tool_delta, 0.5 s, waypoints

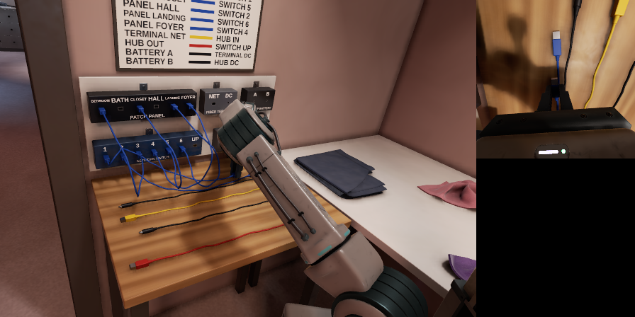R 51 525 927, -1 100 1, 67 1 -74, 14. Base. Camera 555, 5 45 89, 99 -11 0

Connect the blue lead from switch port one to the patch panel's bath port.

R462613482499500492486 B500500500
